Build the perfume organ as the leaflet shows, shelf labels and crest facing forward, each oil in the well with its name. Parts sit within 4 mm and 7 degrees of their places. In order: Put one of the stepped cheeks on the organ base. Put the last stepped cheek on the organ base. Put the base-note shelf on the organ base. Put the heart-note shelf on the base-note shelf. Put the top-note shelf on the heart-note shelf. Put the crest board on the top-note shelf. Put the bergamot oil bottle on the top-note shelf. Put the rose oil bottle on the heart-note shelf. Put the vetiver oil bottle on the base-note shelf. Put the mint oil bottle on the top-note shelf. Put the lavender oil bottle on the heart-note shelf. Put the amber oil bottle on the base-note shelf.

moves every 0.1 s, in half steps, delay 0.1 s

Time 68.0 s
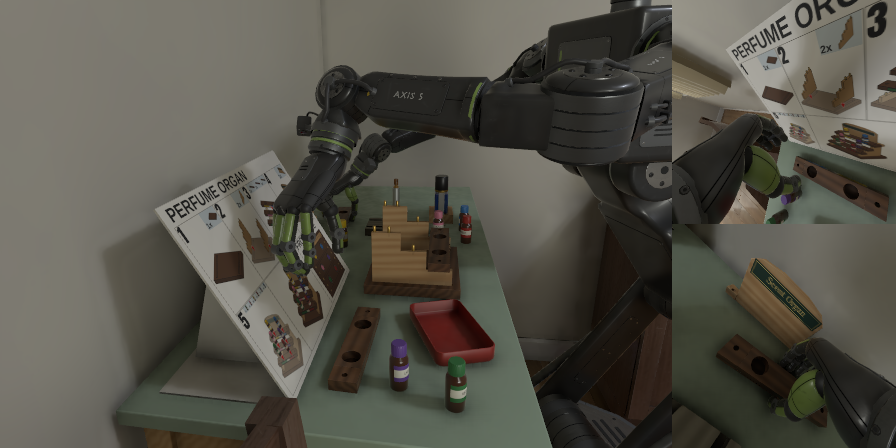C519 R497596555498600500400498508050t515515624i521580625m504580625r488581622l472582609e590530585 L490559392521598496581485557055t515488625i521418625m504417625r488417622l473419611e565513366

Ri500495500m500495500r500495499
R501498499t500504500i500495500m500495500r500494499l500495500
Ri500495500r500495500
Rt500504500i500495500m500495500r500495500l500495500
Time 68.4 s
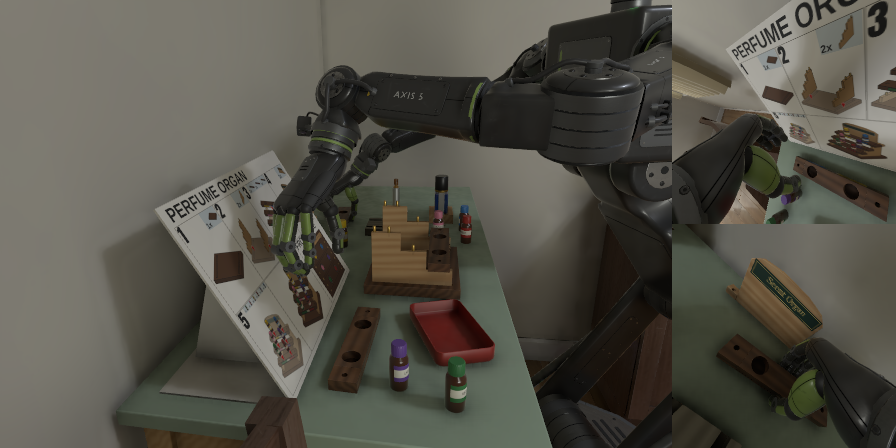C519 R497596555498600500400498508041t515518624i521574625m504573625r488575621l472576609e590530585 L490559392521598496581485557055t515488625i521418625m504417625r488417622l473419611e565513366

Rt500499500i499500500m500495500r500496500l500495500
Rt500501500i500499500m499500500r500495500l500495500
Rt500506499i500497499m500500499
Rt501513498i500494499m500499499r500499500
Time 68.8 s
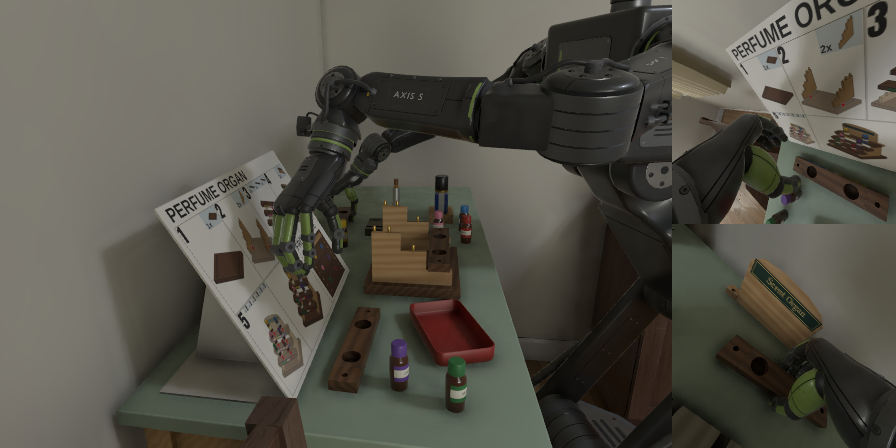C519 R497596555498600500400498508038t515517624i521572625m504570625r488569622l472570609e590530585 L490559392522598496581485557055t515488625i521418625m504417625r488417622l473419611e565513366

R503496500t501517497i500493498m500497499r500498499
R501480499
R501462499i500492498m500496499l500499500
R501450499
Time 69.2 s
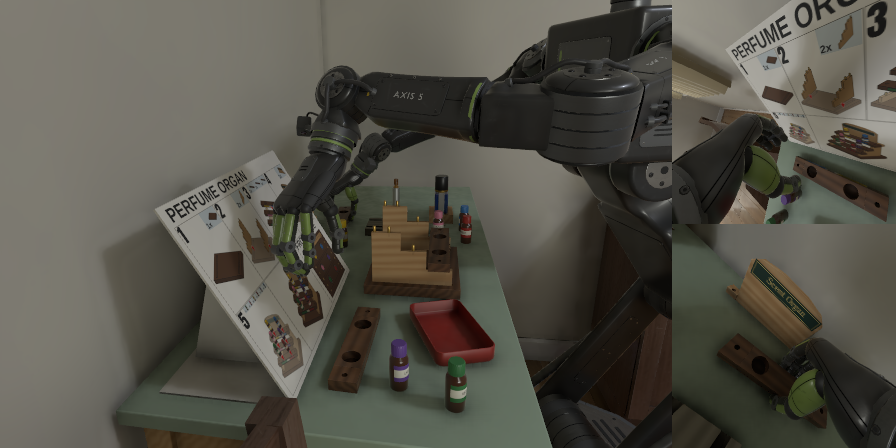C519 R497595555498600500400498508036t515520624i521571625m504570625r487569622l472568609e590529585 L490559392522598496581485557055t515488625i521418625m504417625r488417622l473419611e565513366

R503452500
R503468497
hold
R501496499
